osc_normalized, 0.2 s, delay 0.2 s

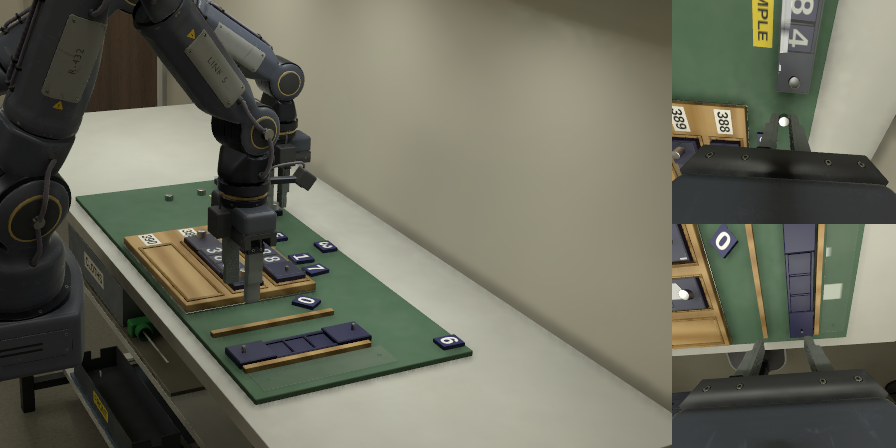R 350 -247 106, 0 0 -100, 2 -100 0, 57. L 594 151 55, 0 0 -100, 100 0 0, 15. Base. Camera -213 -1474 726, 46 81 -36, 88 -48 6

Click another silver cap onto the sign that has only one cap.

[0.000, 0.000, 0.000, 0.000, 0.000, 0.000, -0.03, -0.095, -0.249, 0.061, 0.000, 0.000, 0.000, 0.99, 0.000, 0.000, 0.000]
